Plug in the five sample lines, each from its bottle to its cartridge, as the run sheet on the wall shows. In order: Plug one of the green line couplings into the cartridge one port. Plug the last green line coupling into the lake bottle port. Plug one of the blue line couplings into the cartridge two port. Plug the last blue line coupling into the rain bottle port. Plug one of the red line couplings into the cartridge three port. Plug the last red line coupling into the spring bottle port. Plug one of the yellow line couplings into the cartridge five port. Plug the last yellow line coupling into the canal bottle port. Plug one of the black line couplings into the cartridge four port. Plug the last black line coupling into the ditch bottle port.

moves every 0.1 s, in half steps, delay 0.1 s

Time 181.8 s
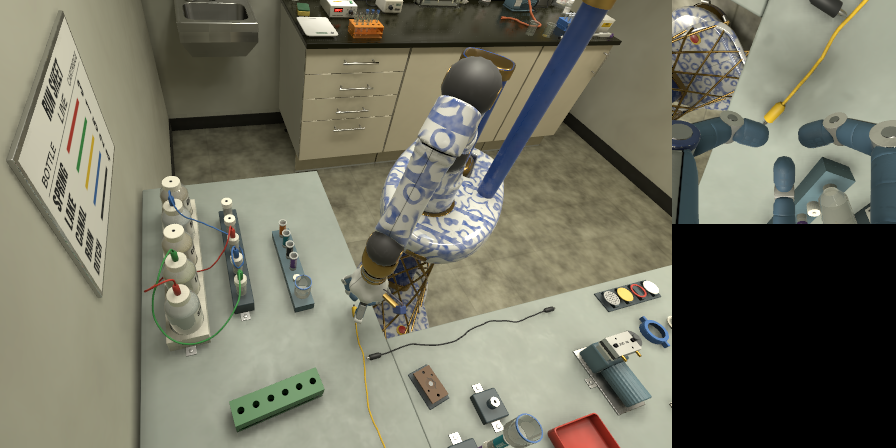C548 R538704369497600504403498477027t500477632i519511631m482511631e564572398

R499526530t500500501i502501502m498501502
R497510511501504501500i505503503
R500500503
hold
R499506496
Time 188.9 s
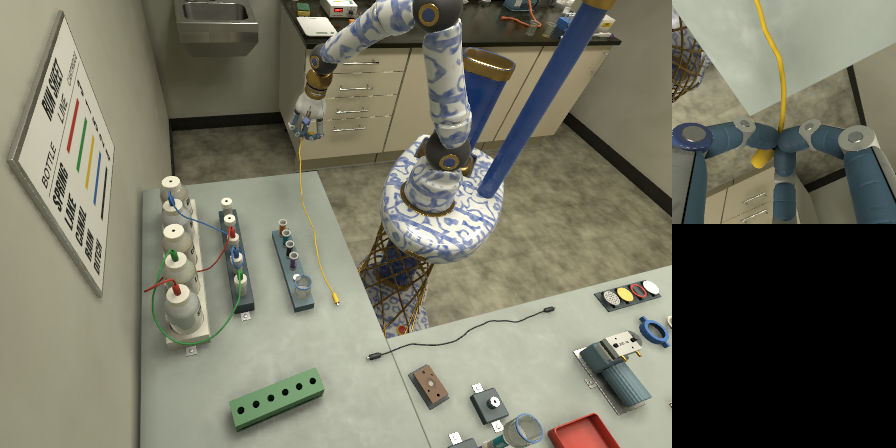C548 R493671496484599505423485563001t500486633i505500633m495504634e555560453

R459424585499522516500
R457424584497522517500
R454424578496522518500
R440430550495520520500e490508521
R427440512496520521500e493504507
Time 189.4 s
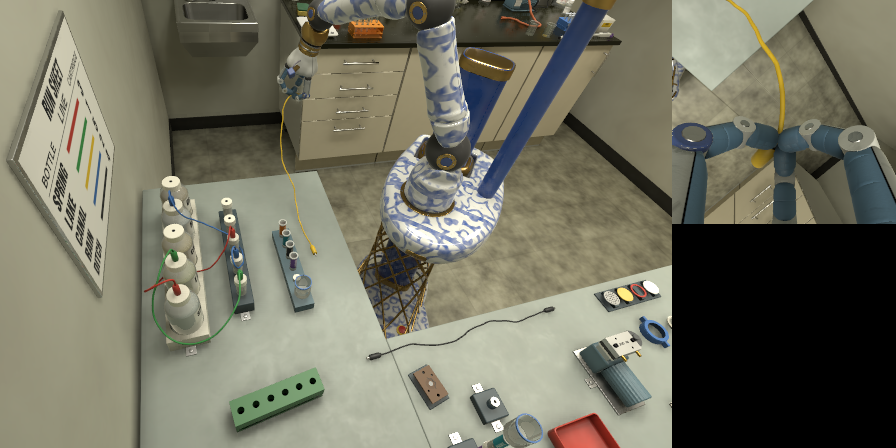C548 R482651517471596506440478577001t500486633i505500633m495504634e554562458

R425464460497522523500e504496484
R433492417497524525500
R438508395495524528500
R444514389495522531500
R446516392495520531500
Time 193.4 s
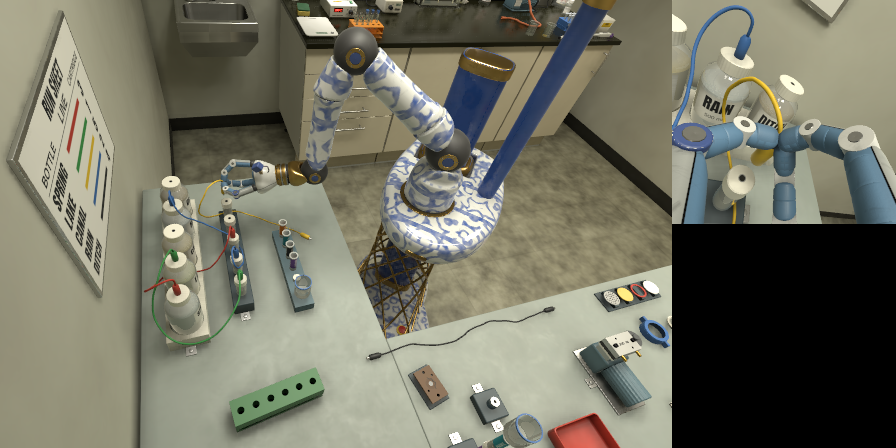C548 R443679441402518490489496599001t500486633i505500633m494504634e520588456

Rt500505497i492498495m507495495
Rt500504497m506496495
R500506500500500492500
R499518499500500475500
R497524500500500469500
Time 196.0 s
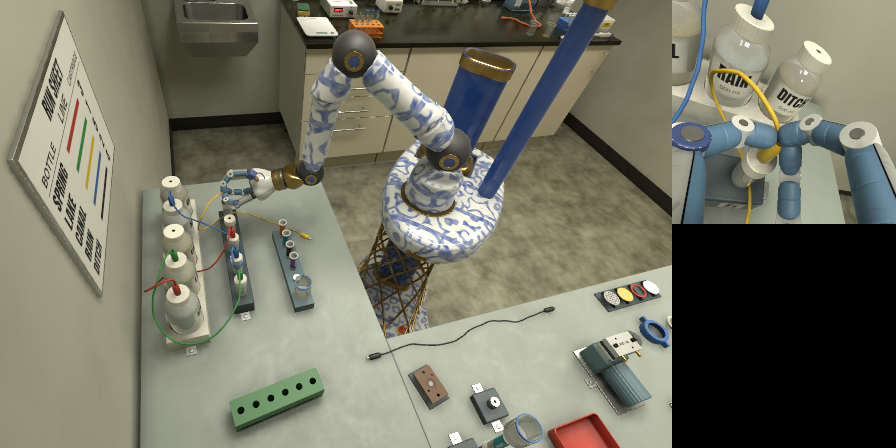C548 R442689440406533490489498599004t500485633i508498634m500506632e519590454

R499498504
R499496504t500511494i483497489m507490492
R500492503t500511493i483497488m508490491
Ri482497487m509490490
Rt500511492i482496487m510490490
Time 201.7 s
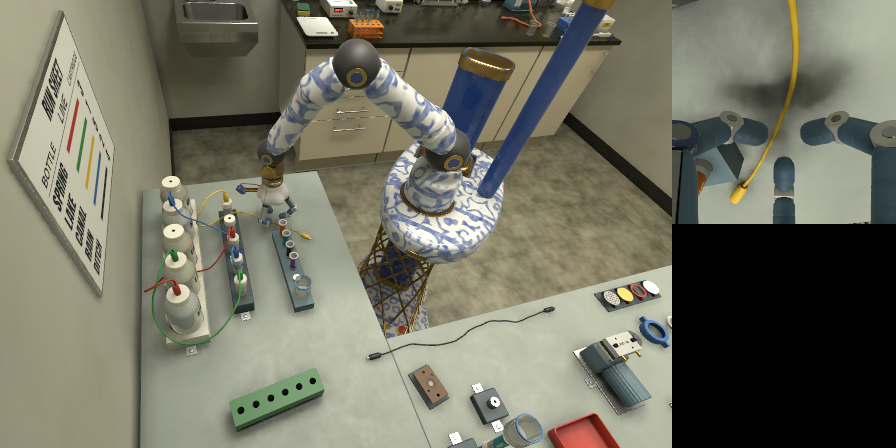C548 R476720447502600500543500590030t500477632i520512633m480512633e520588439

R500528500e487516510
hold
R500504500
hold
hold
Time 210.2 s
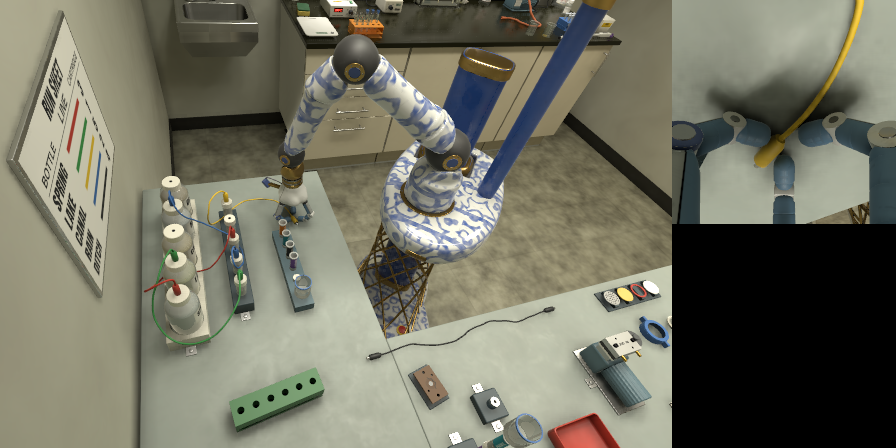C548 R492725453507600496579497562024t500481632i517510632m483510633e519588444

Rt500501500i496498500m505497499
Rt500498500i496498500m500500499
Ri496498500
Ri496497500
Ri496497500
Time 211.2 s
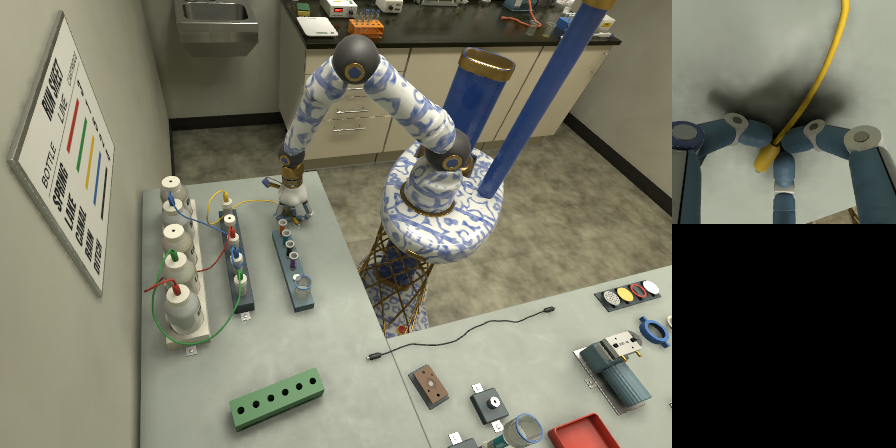C548 R492725453507600496579497562012t500481633i506503633m485509632e519588444

Rt500503499i498499498m502499499
Rt500506498i496498496m506497497
Rt500508496i493496493m509495495
Rm508495495
Rt500505498i494496495m505496497
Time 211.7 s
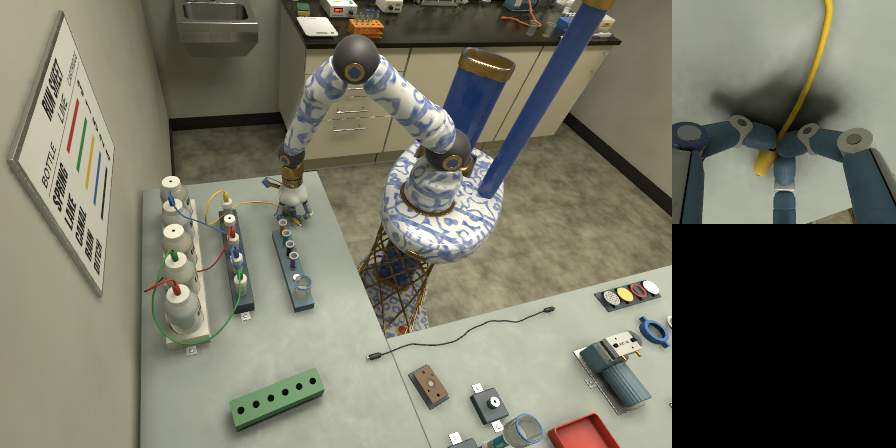C548 R492725453507600496579497562003t500485631i501501631m489507630e519588444

R500496500t500503500i496498498m501499500
R500490500t500502500i497498499
R500480500i496498498
R500470500t500503498m502498499
R500460500
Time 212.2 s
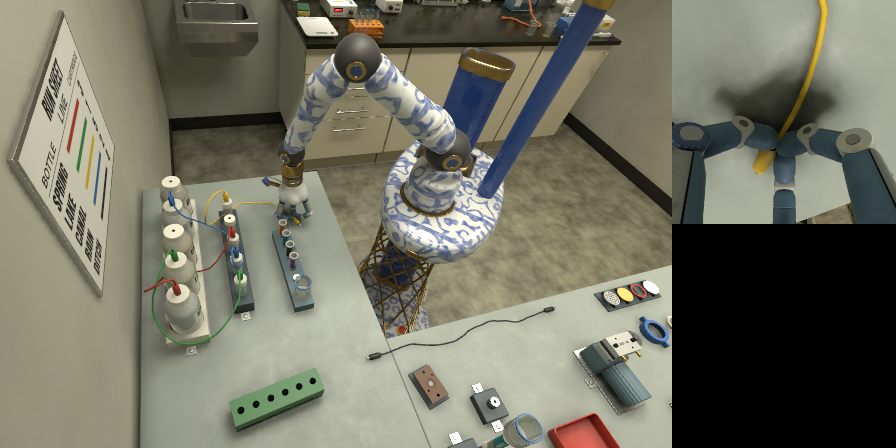C548 R492722453507600496579497562003t500485632i501501632m490506631e520586444

R499454499t500503499
R500468500
hold
Rm503498499
Rt500503498
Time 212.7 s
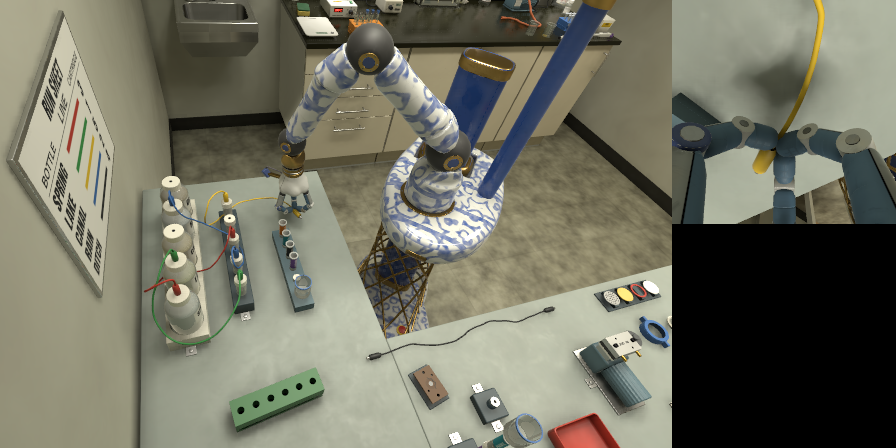C548 R492714454507600496579497562003t500486632i501501632m490506631e525581442

R499492499
R494456500499494507500i495497497
R489416506496490516500
R482390510493484524500
R473386510493480530500t500504498i494497496m504497498
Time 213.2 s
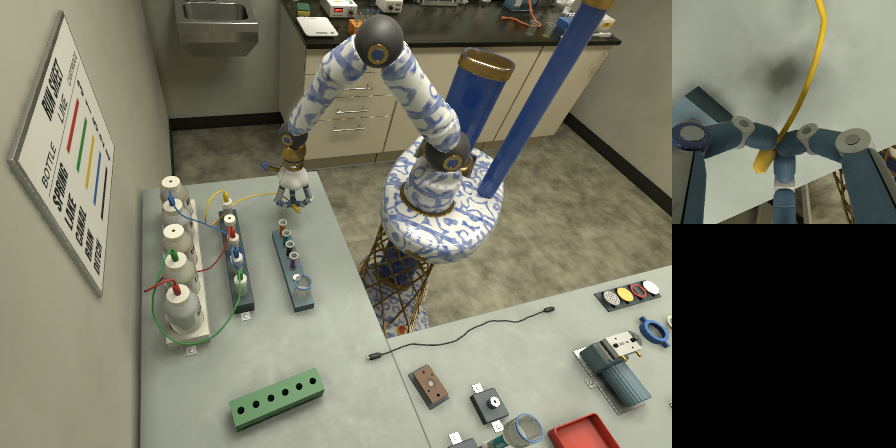C548 R490706454502600495576502564002t500486633i501501632m490506632e532575443

R463390509495478534500t500505497i493496495m505497497
R455392506498480537500t500506497i492496494m506496496
R443400498500482537500t500507496i491495493m506496495
R431406488503482537500t500507496m507495495
R419416480506482537500t500507496i490494492m508495495
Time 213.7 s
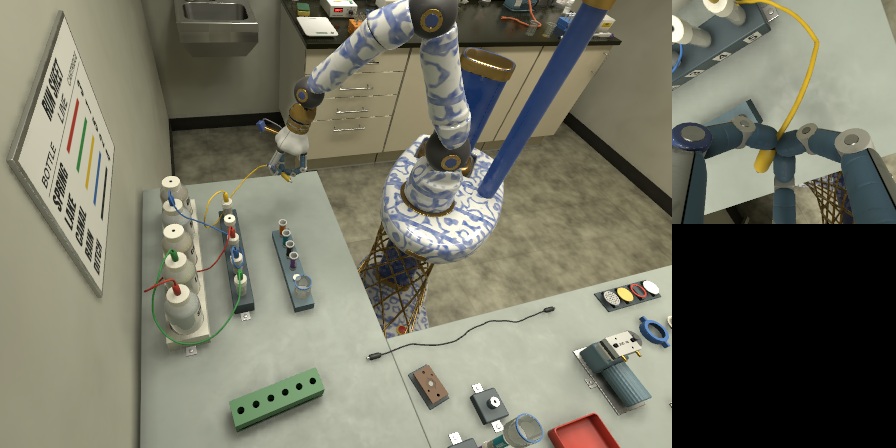C548 R479677455473596490559525577001t500486633i501500633m491506631e554561448

R416426474509484537500
R411432468510484538500t500507495
R408434466510484538500
R408436466513486538500
R408436466515486539500
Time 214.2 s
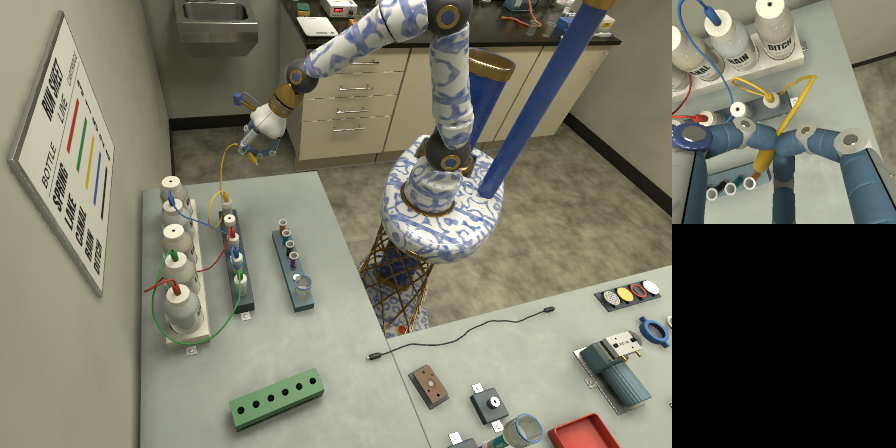C548 R456657448445583491537534587000t500487633i501500632m491505631e558559447

R409438461516484538500
R410442457516484538500
R416458437517486539500
R428478419517486539500e456520499
R455508400516482538500
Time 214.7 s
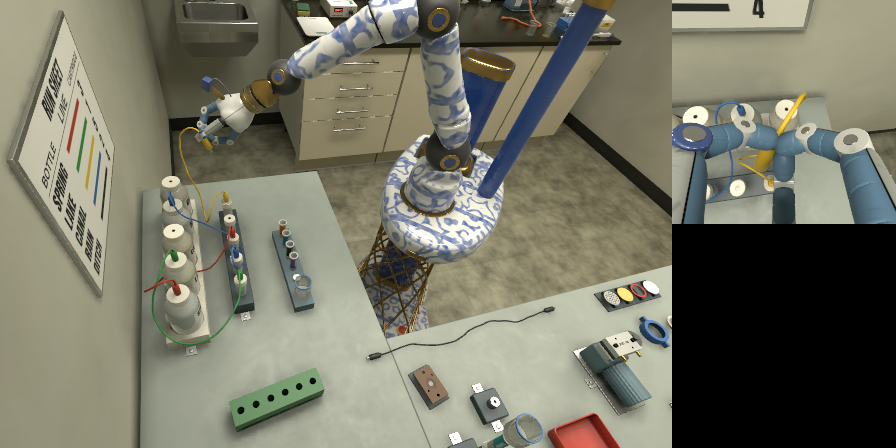C548 R432641437421561493513529595000t500487633i501500632m491505631e552562447

R479532390513478538500
R493552393510474538500
R496562395506470540500
R485574407506474540500
R475584425506480537500
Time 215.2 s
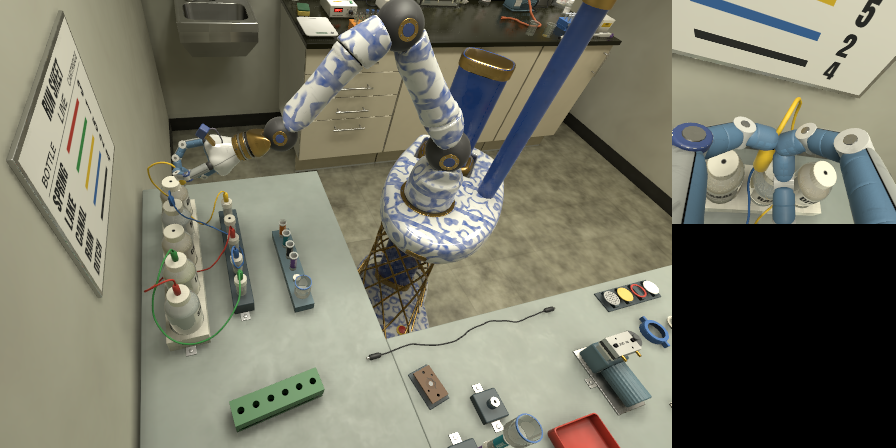C548 R425648410408533481486518597000t500487633i501500632m491505631e536571448

R474586449505488527500
R481574476503494514500
R493546493
R499518499t500506496i491496493m506497496
Rt500504498i494497496m503498498
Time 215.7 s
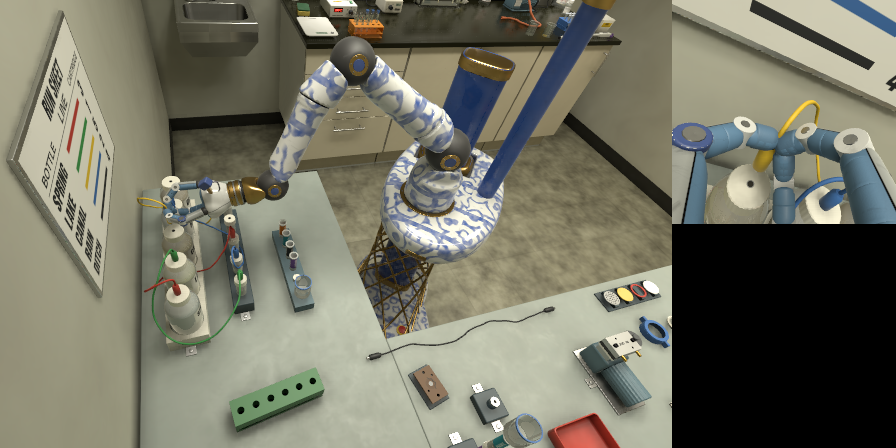C548 R420665399405516473474510596000t500487633i501500632m491505631e518590446

Ri495498497m503499499
R500502500
R500512503499500499500m503498498
R501522504497500497500
R500522503
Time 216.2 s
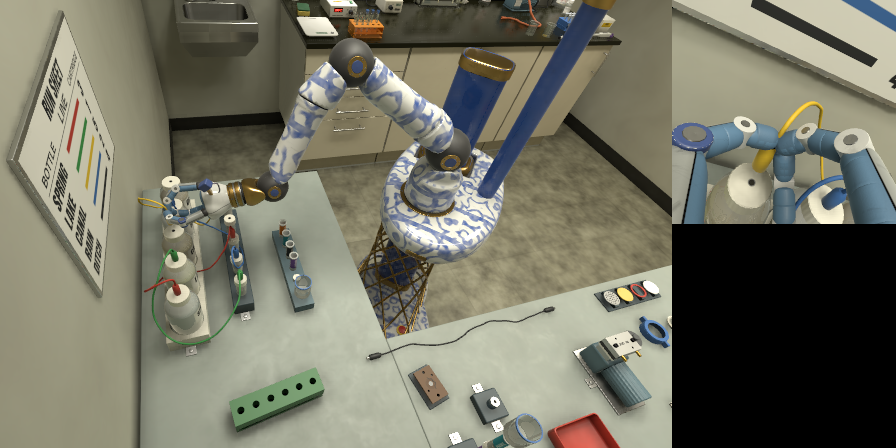C548 R420666399405516473474511596001t500487633i501500633m490506632e517591446

R500518500
R501516499
R500512500
R500512500
R500514500
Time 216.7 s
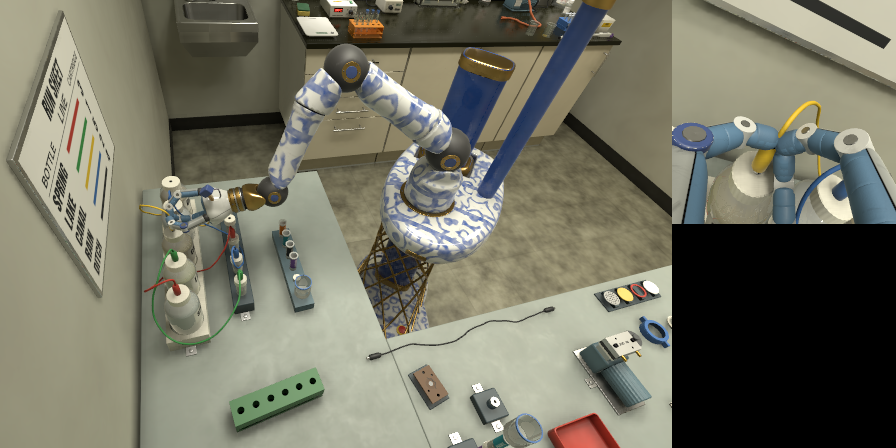C548 R420671399405517472474512596001t500487633i501500633m490506632e515594446

Rt500505497i494497495m505497497
Ri493496494
Rt500506496i492496494m506496496
Rt500507496i491495493m507496495
R501510501t500510494i488494489m510494492
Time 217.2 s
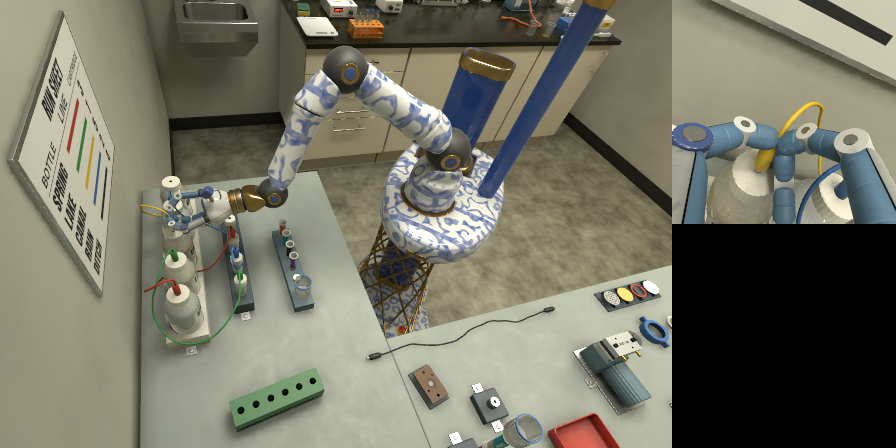C548 R420672399405516472474512596001t500487633i501500633m491505632e514595446

R499516501t500516488i480489479m518489483
R499526501t500522481i474486467m524486473
R499530501i474486467m524486473
R499532501m524486474
Rt500520484i475487470
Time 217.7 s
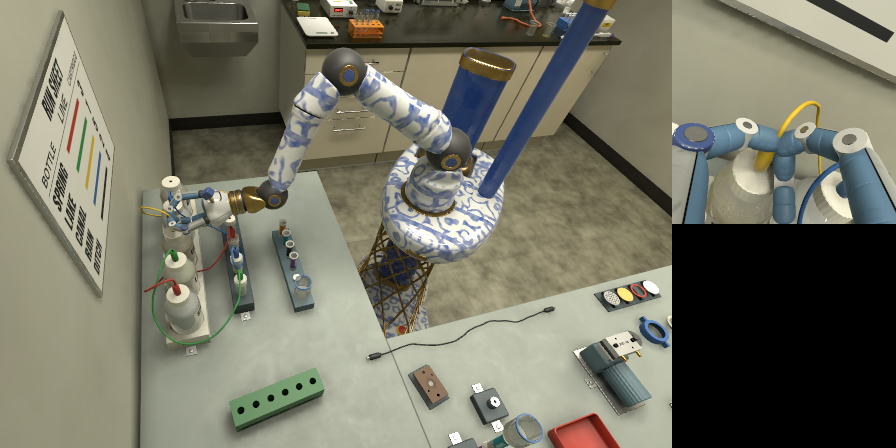C548 R420674399405516472474512596000t500489631i501498631m493504630e514597446

R501524499
hold
R503522500
R501518499
R501514499
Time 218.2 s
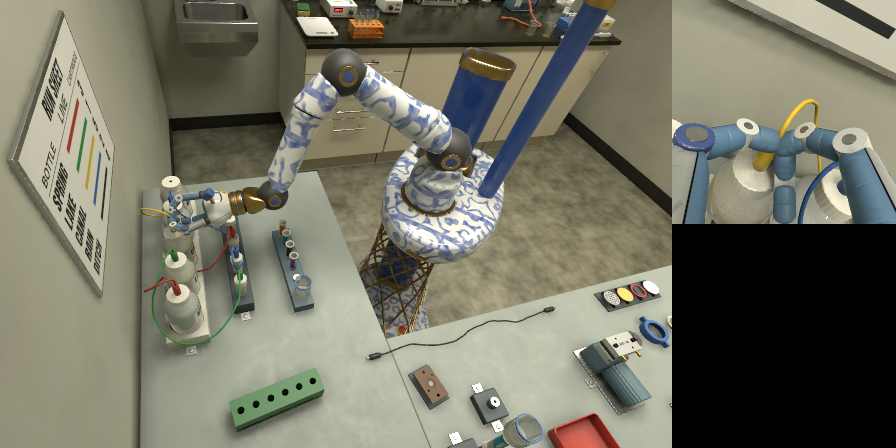C548 R420674399405516473474512596000t500489631i501499631m493505631e513597446

R501510499
R500506500
R500502500
R500498500
R500498500
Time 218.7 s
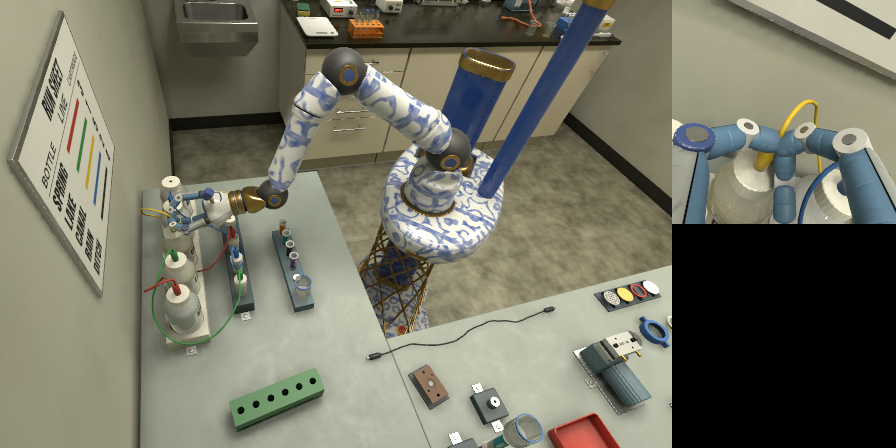C548 R420673399405517472474512596000t500489631i501499631m493505631e514596446

hold
Rt500517486i477488475m520488479
Rt500514490i480490481m517490484
Ri481490481
R500498500t500509493i489495488m511493490
Rt500497499i505505497m498500497
R503494500t500489502i518512501m489506501
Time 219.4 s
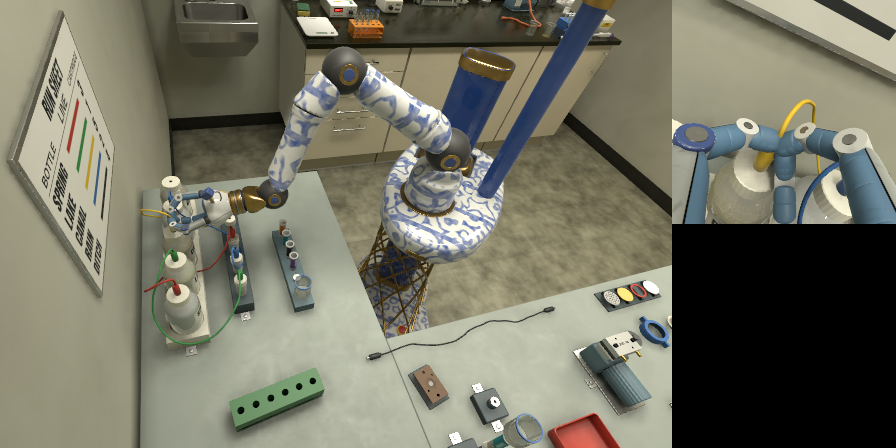C548 R420673399405517472474512596000t500489632i501499631m493505631e514596446

R511490503t500488503i520513502m488506503
R528480508t500489502i520511502
R547474509504498499500t500496500i508504501
R568462505521494490500t500500499i501500500m498501500
R583454498541488481500
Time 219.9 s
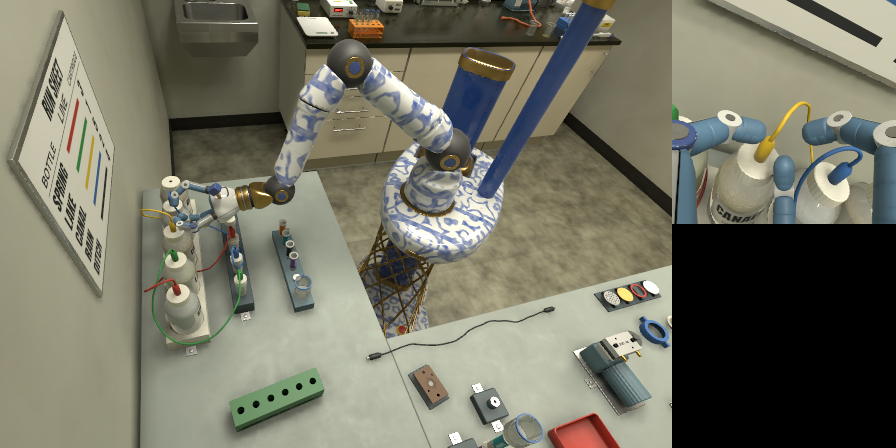C548 R425670400406517472474511596032t500475633i522513632m481511633e518590447

R592450492556480474500
R589452489562474471500t500501500
R588452485562468471500
R586456481561464472500i500500501
R575466481551466477500
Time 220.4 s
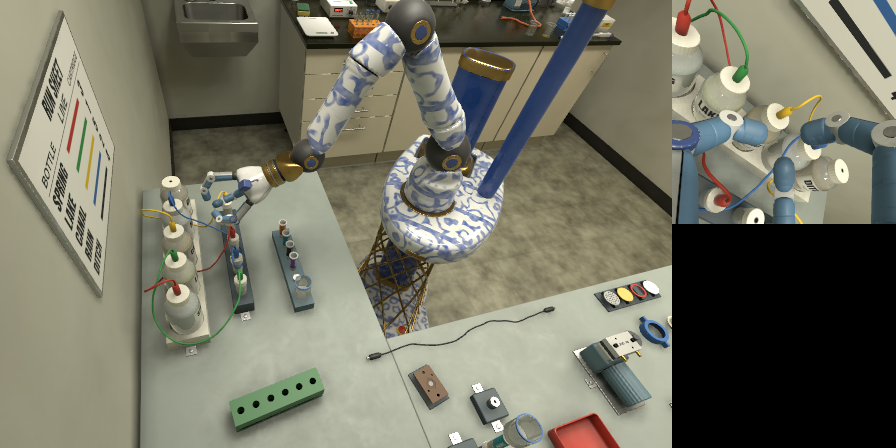C548 R448659398418549471455474585030t500477633i520511632m480511633e545565441

R561478481541470481500
R552486481534474483500
R553488477532472484500
R560492470534466485500
R566498467538462484500
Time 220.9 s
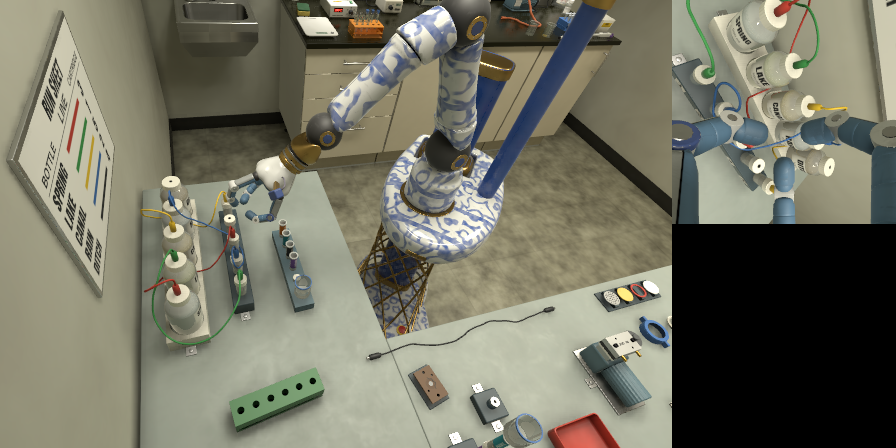C548 R465653394435571474430456556030t500477633i520512633m480511633e565558434

R575506461542456483500
R583516452545448483500
R587526445545442483500
R588532441542438483500
R590534440538434484500
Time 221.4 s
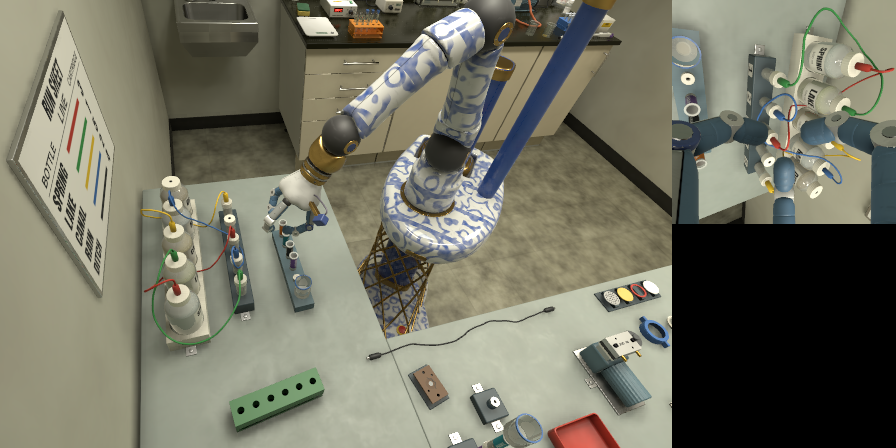C548 R486657383456588481410456504030t500477633i520512633m480511633e572557429

R591534438535432484500
R591534438530432484500
R594536435527428484500
R593538437522428486500
R594540438520426488500
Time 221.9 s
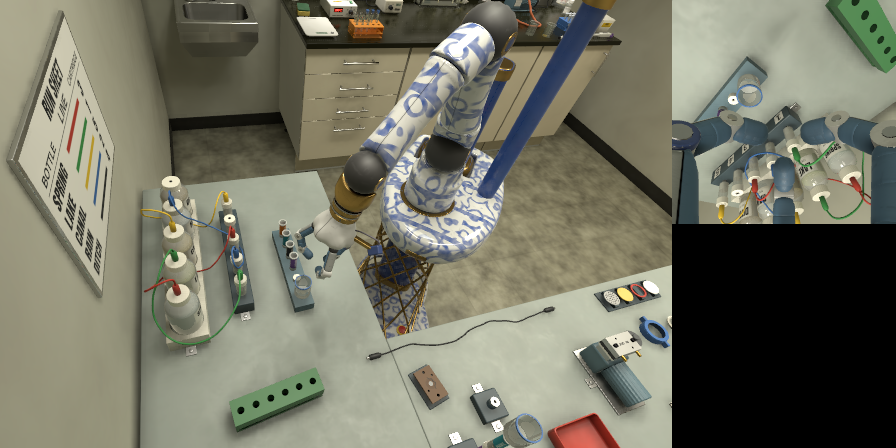C548 R510666367477597489424475440030t500477633i520512633m480511632e572559421

R591548441515426490500
R588558444513424490500
R580570447510424493500
R572580453507426496500
R565592460506426497500
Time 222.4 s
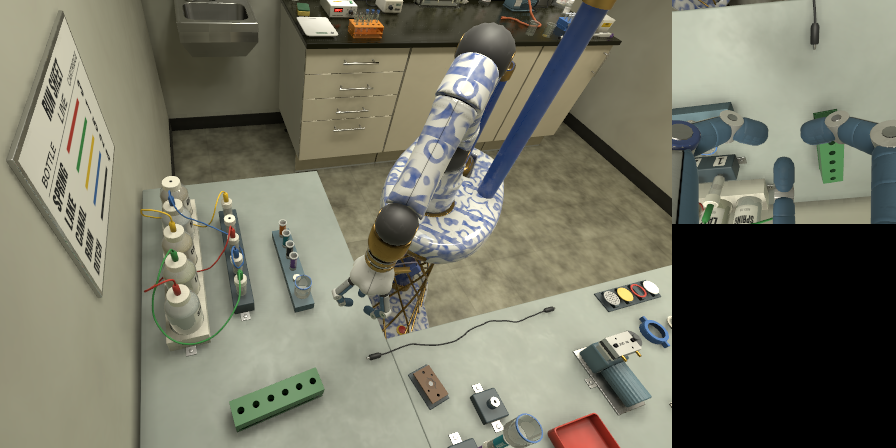C548 R534680352491599494478492403030t500477633i520512633m480511632e569564409

R556598465506426500500
R542598474504434501500
R528592483501448501500
R515564493500468500500
R506526497
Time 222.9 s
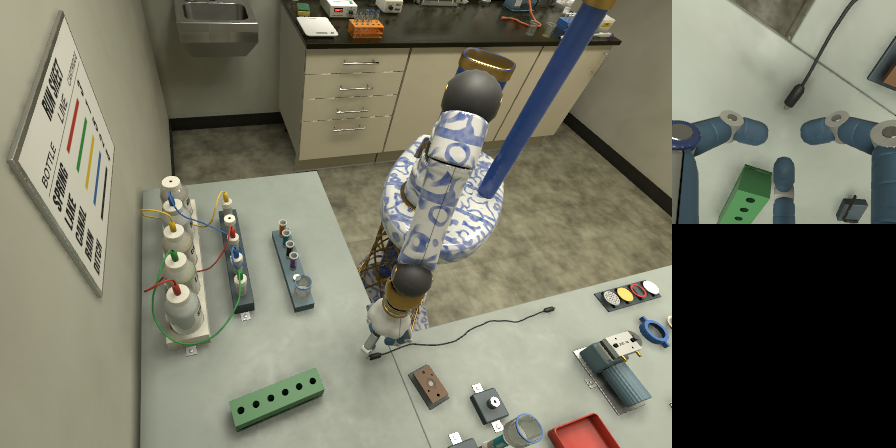C548 R547705343494600495538497407030t500477633i520512633m480511632e563577392

hold
R499498501
hold
hold
R513530496500504500500
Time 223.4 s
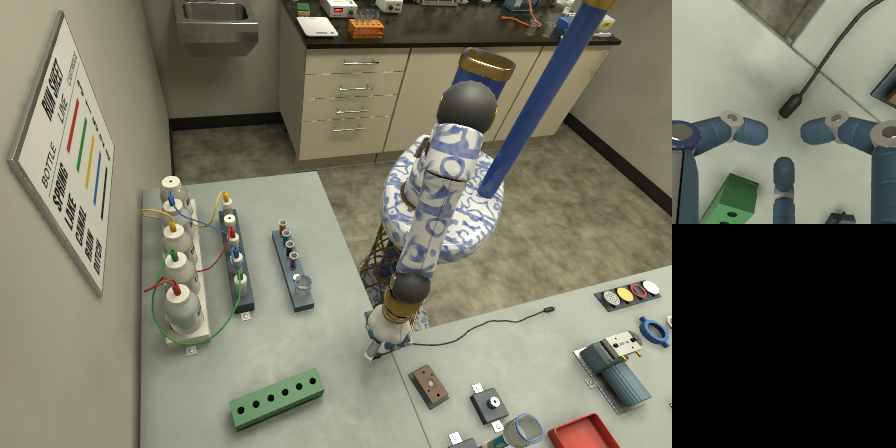C548 R548709343495600494543497410030t500477633i520512633m480511632e562579390

R525560494500508500500
R524568493500508500500
R514554497
R504538499499502501500
R501528499
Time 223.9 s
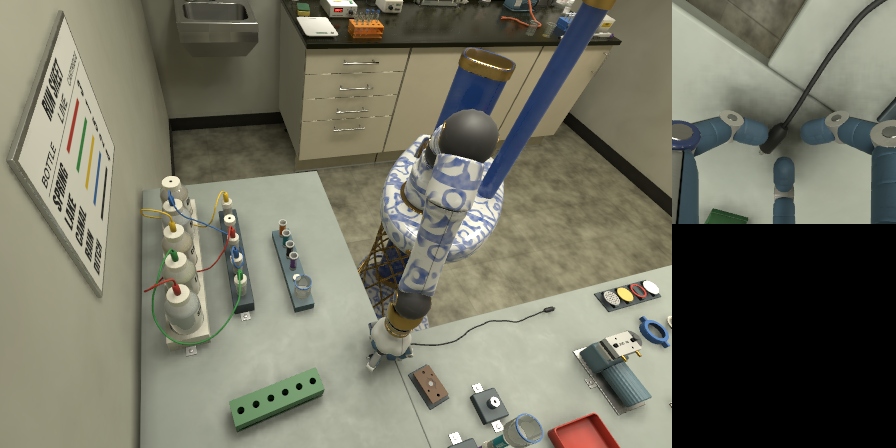C548 R552722342495600495538497408030t500477633i520512633m480511632e564586382

R499516499
hold
hold
Rt500502500i498499501m502499500
Rt500504500i496498501m504498500
Rt500504500
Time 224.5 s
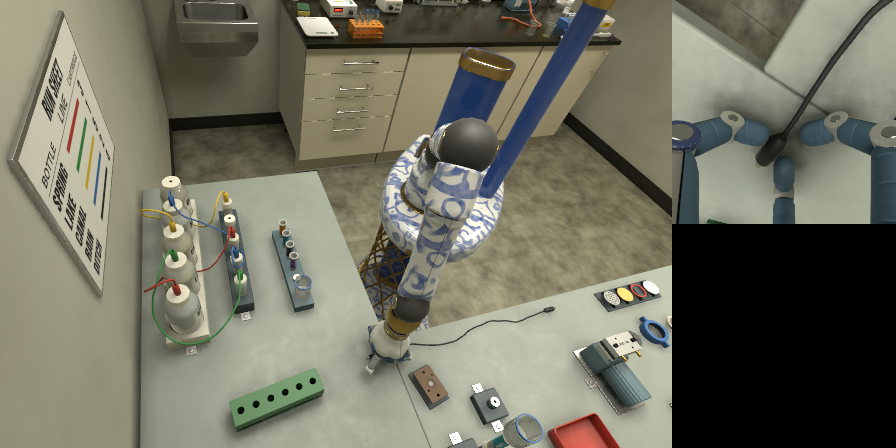C548 R552725341494600494538497408027t500479632i519511632m481511632e565589380

Rt500504501i496498501m504497500
Ri496498501m504497500
Rt500503501i496498501m504497500
Rt500498500i496498500m500500499
Ri496497500m499500499
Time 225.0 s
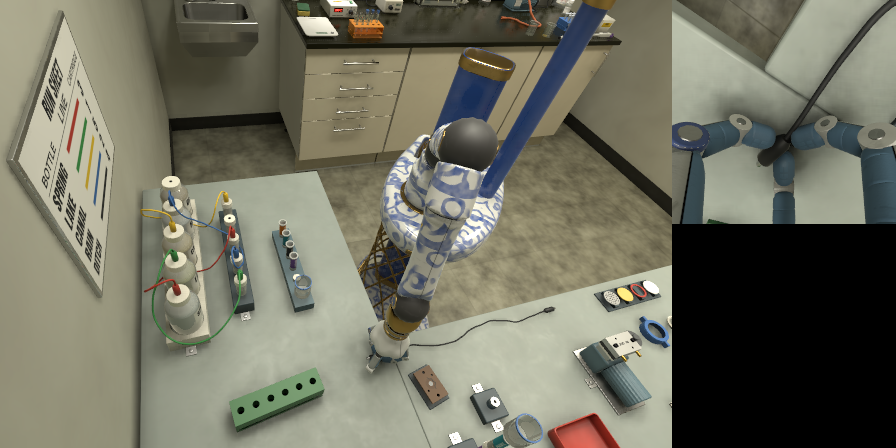C548 R552725341494600494538497408015t500484633i512508632m486508633e565589380

Ri496497500
hold
Ri496498501
Ri496498501
Ri496497501
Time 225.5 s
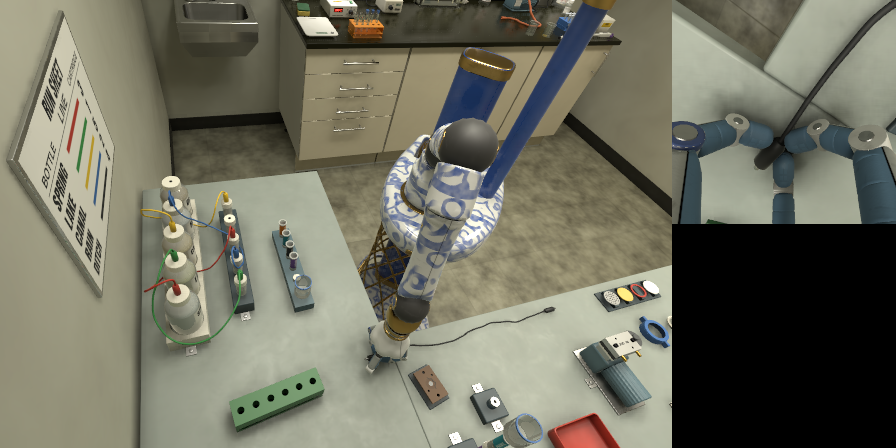C548 R552725341494600494538497408013t500482632i507505632m485508632e565589380

Ri496497500
Ri496497500
Ri498498500
Rt500503499i498498497m504498498
Rt500506498i495497495m507496496
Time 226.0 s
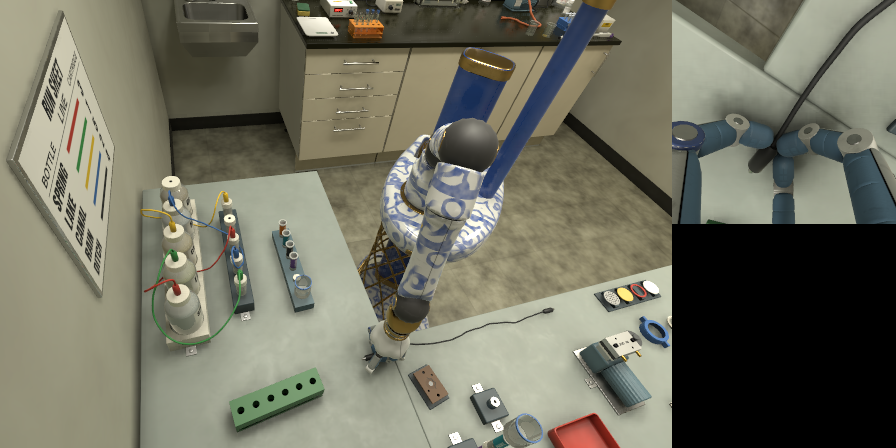C548 R552725341494600494538497408009t500482632i502502632m485508632e565589380

Rt500507497i493496494m509495495
R500496500t500504499i496497497m505498498
R500490500t500504499
R500480500i496497497m504498498
R500470500i495496497
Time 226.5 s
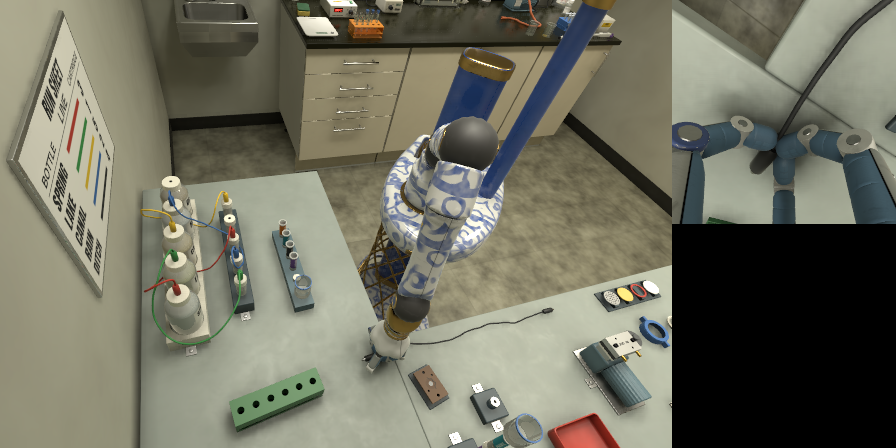C548 R552724341494600494538497408003t500485632i501501631m489507631e565589380

R500458500t500504498i495496496
R500454500m505497497
R500468500t500505498
hold
hold
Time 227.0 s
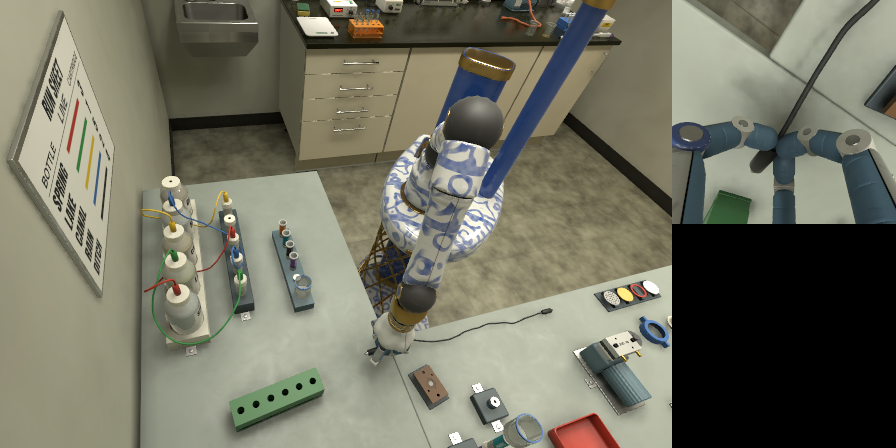C548 R552715341494600494538497408003t500486632i500501632m489506631e566582385

hold
Ri494495496
hold
hold
Rt500505497
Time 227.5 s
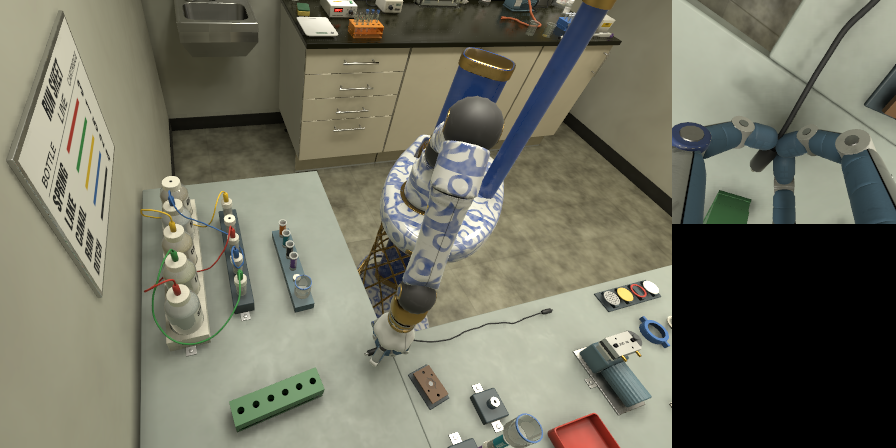C548 R552715341494600494538497408003t500485633i500501632m489506631e565582385

hold
hold
hold
hold
hold
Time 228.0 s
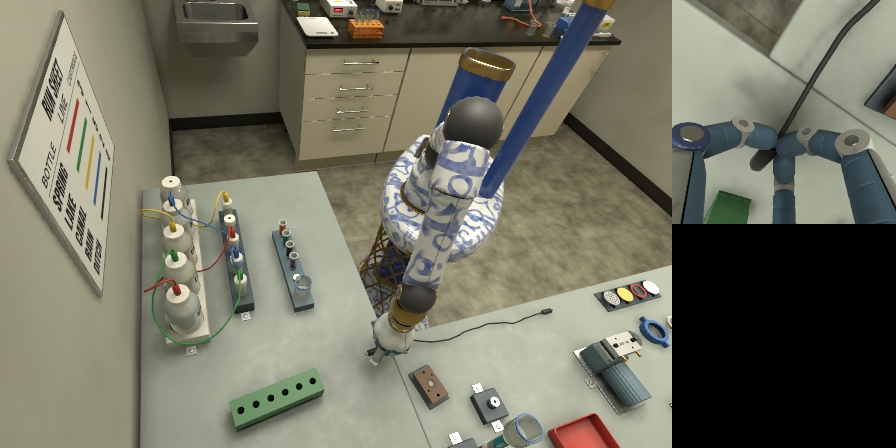C548 R552715341494600494538497408003t500485633i500501632m489506631e565582385

hold
hold
hold
hold
hold
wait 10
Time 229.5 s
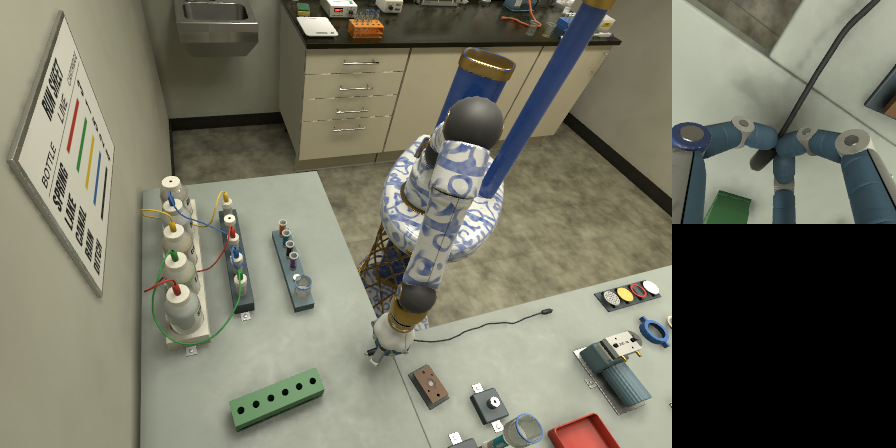C548 R552715341494600494538497408003t500485633i500501632m489506631e565582385

hold
hold
hold
hold
hold
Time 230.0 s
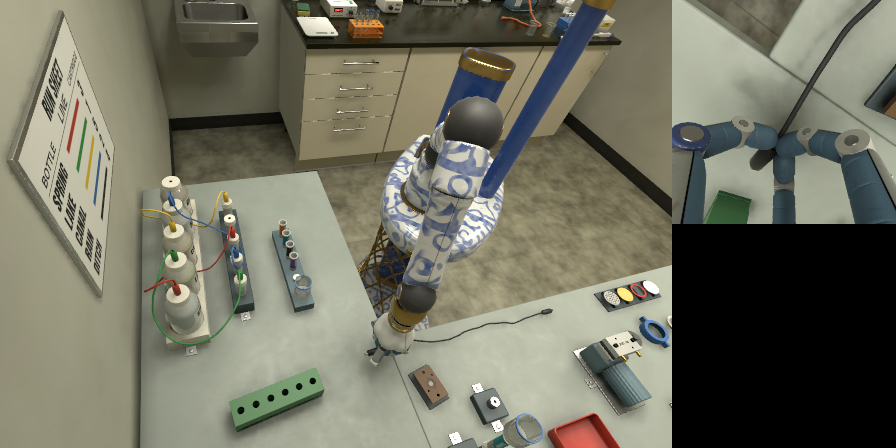C548 R552715341494600494538497408003t500485633i500501632m490506631e565582385

hold
hold
hold
hold
Rm505497498
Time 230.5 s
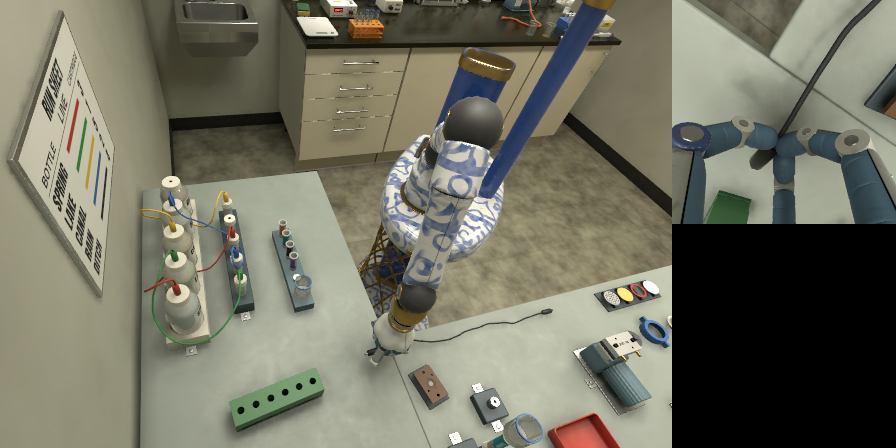C548 R552715341494600494538497408003t500485633i500501632m490506631e565582385

R500494500500502500500
R491460497500510503500
R482418496497520506500i495496496m504498498
R466392495494534511500t500504498i496497497m503498499
R453390491492544514500t500505498i495496496m504498498
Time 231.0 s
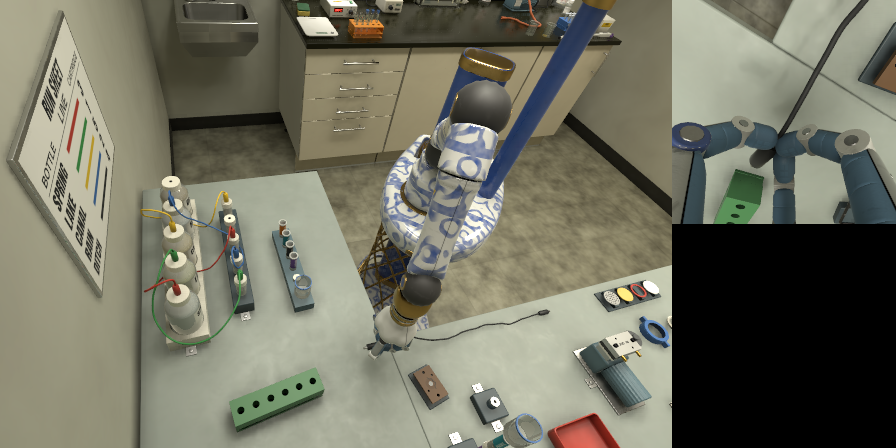C548 R549704341490599493529496404003t500485633i500501633m490506632e568577390

R448390485489548517500t500506497i494496495m505497497
R446390486487548516500t500507496i493495494m506496496
R445392488485548516500i492494493m507496495
R443392486482548516500t500508495i491494492m508495495
R442392485480546514500t500505497i494496495m504497497
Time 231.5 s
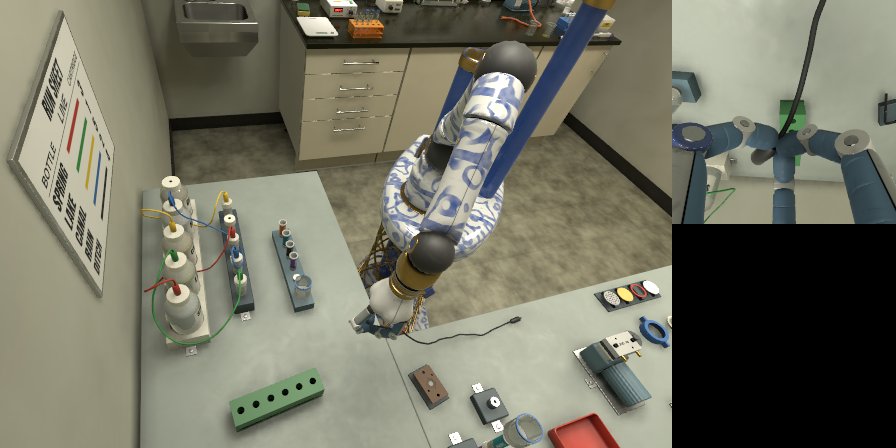C548 R535675338474596489487485402002t500486633i500501633m490506632e577566402

R443392486479544513500i495496496m504498498
R442394488476544513500
R438394492473544513500
R431400502472542512500
R422408514470540510500
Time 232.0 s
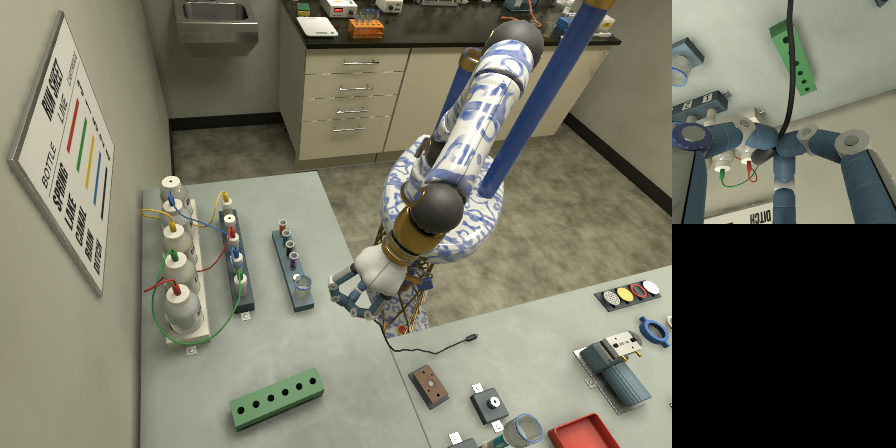C548 R519646335458589483453462420002t500486633i500501633m490506632e581561412

R415420526469540509500
R409428539466540509500
R406438548465538507500
R404446552465536507500
R402448555463538506500
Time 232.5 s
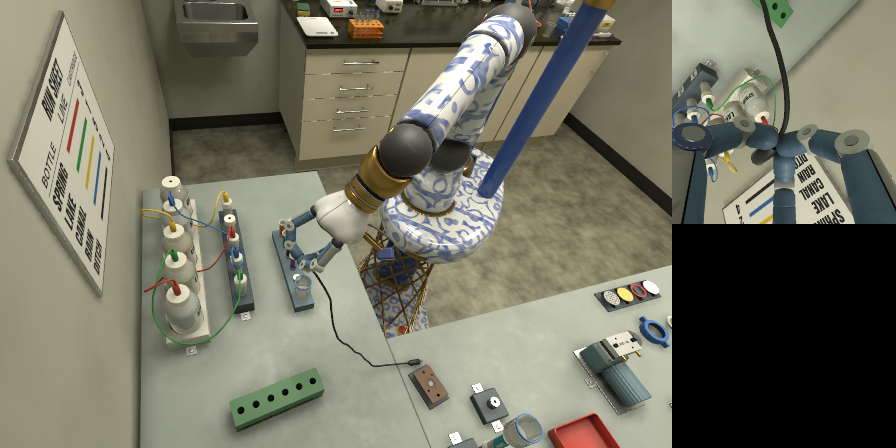C548 R495627344445580475433440456002t500486633i500501633m490506632e579558421

R402450558462536505500
R403456562459536505500
R405466566459534505500
R413488577458534503500
R423512587458534503500
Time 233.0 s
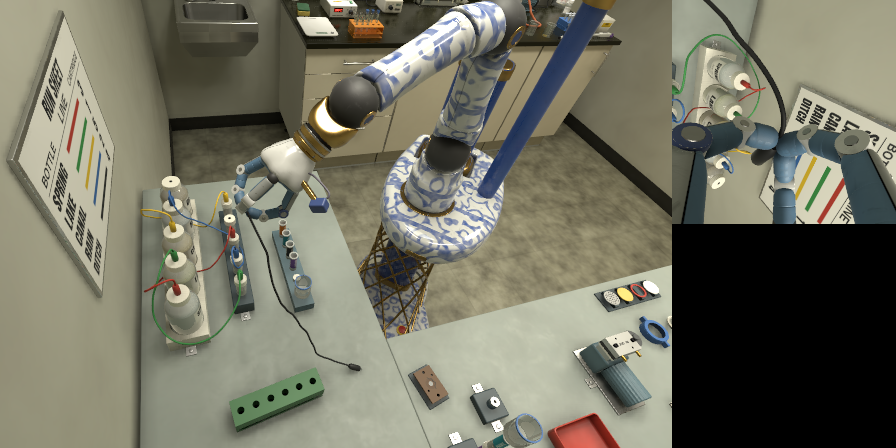C548 R470615360433567468428430502002t500486633i500501633m490506632e576556427

R446532587460530503500
R466548578463526503500
R477554570467522502500
R484550560473520502500
R486540551477516500500
